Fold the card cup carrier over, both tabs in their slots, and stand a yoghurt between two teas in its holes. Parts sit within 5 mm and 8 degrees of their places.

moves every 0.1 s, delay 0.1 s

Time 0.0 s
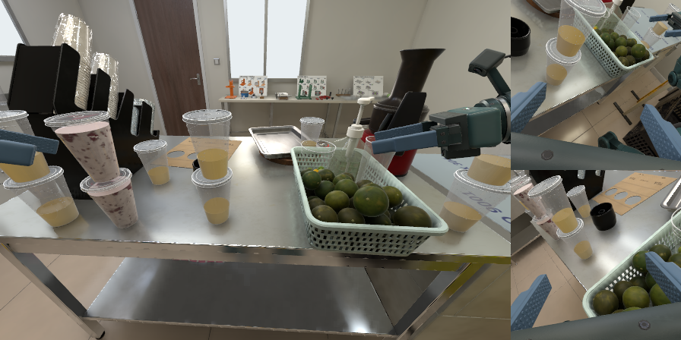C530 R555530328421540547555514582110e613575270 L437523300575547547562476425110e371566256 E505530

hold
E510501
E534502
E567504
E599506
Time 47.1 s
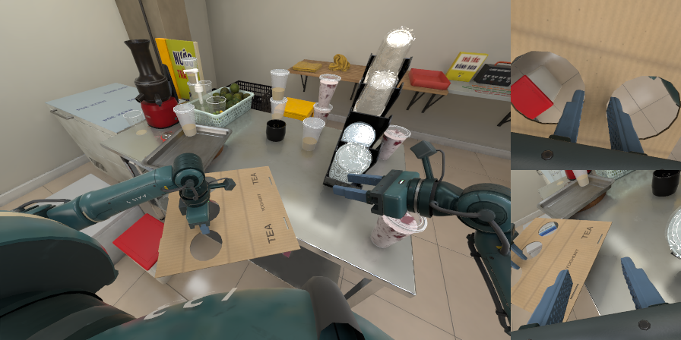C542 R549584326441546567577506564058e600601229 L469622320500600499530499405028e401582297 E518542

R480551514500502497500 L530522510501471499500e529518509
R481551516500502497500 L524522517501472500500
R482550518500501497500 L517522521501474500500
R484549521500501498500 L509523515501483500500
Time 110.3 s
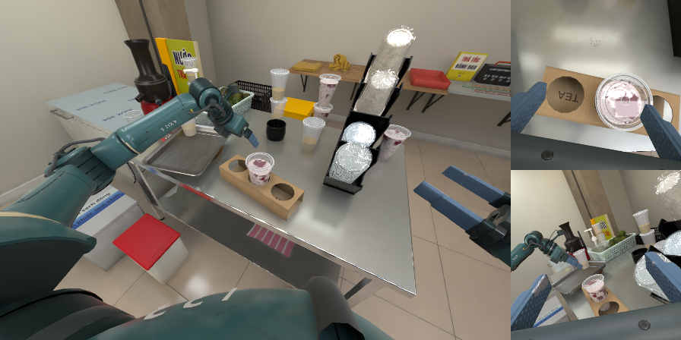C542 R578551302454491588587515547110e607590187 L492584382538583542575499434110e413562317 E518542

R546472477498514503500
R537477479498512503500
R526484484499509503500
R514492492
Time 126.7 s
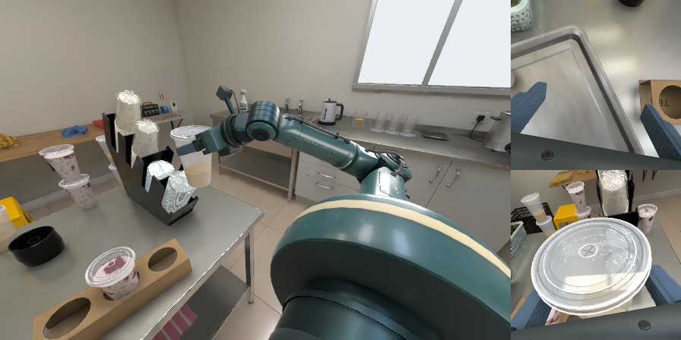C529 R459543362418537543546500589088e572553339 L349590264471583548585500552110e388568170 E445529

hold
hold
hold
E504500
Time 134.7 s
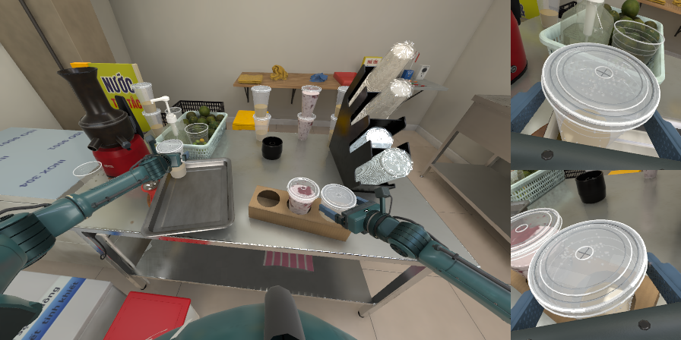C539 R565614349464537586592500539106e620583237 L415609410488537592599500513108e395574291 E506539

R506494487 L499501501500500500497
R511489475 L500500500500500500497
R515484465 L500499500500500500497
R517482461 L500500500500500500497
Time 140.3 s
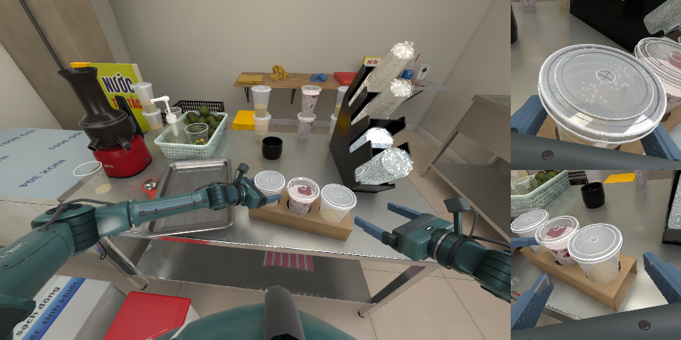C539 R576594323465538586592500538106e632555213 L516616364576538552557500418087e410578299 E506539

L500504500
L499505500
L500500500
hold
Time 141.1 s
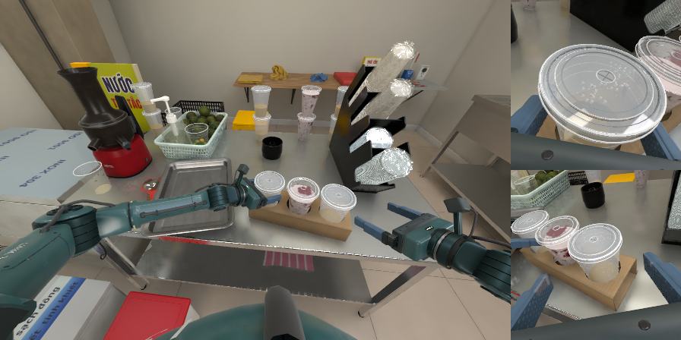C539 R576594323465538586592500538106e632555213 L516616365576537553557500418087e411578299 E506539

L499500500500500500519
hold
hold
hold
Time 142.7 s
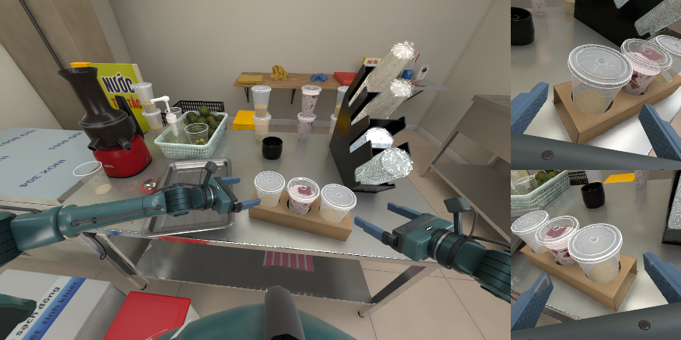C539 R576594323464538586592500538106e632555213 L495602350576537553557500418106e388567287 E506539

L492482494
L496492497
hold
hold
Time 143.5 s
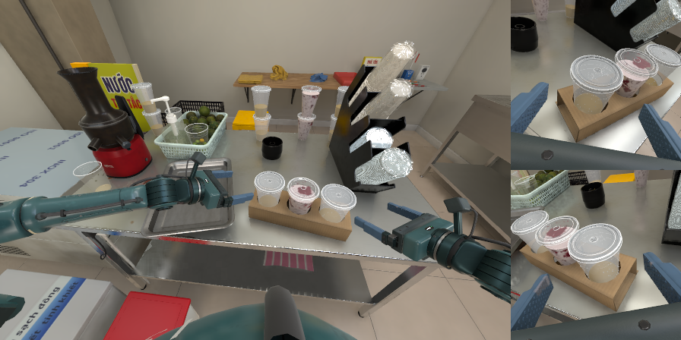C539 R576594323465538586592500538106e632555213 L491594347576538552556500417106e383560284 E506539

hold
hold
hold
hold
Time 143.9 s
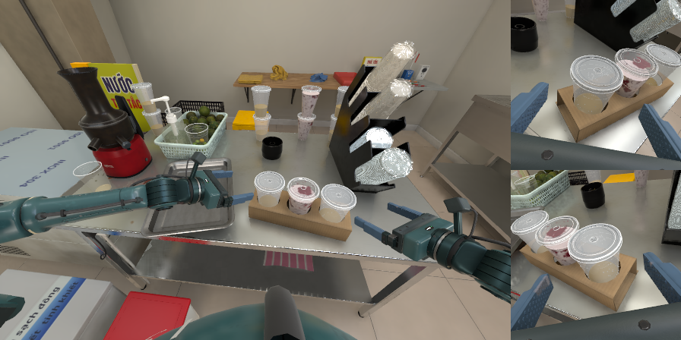C539 R576594323465538586592500538106e632555213 L491594347576538552556500417106e383560284 E506539

hold
hold
hold
hold
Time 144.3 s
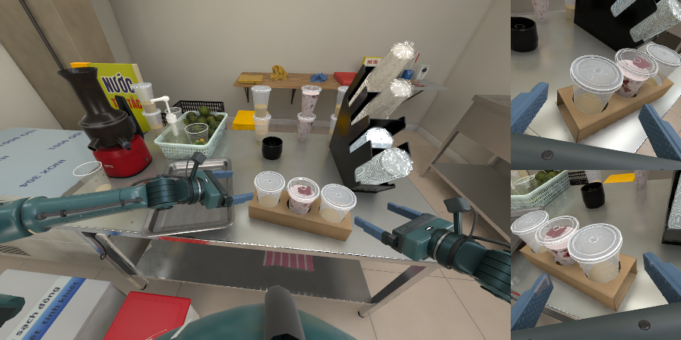C539 R576594323465538586592500538106e632555213 L491594347576538552556500417106e383560284 E506539

hold
hold
hold
hold
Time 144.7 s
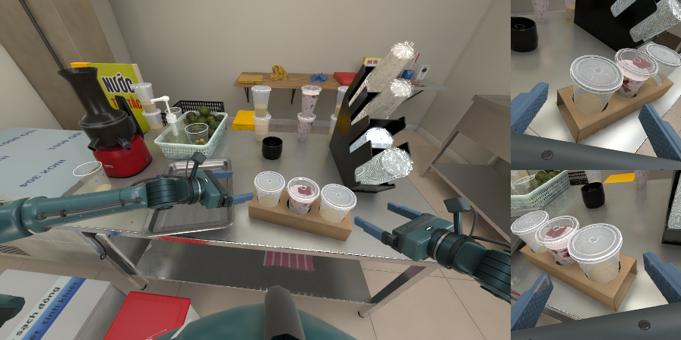C539 R576594323465538586592500538106e632555213 L491594347576538552556500417106e383560284 E506539

done
